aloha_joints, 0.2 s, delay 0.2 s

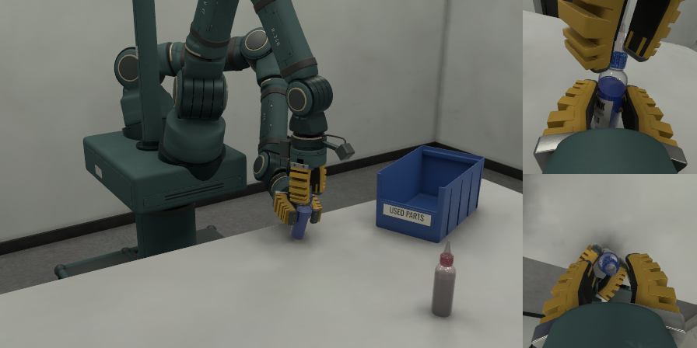R joints 112 0 32 132 -7 29 168, 115 -529 112, 0 -1 -100, -89 -46 0, 40. L joints -50 90 31 92 144 39 -21, 115 -512 58, -24 -95 -17, -97 23 8, 29. Torso joints 7. Camera -581 -1469 584, 50 80 -35, 85 -53 -1
[-0.867, 1.579, 0.542, 1.611, 2.520, 0.689, -0.362, 0.33, 1.950, -0.007, 0.553, 2.297, -0.114, 0.502, 2.931, 0.46, 0.007]

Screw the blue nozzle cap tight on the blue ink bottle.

[-0.866, 1.578, 0.542, 1.613, 2.521, 0.690, -0.363, 0.06, 1.948, -0.040, 0.544, 2.292, -0.072, 0.533, 2.894, 0.44, 0.007]
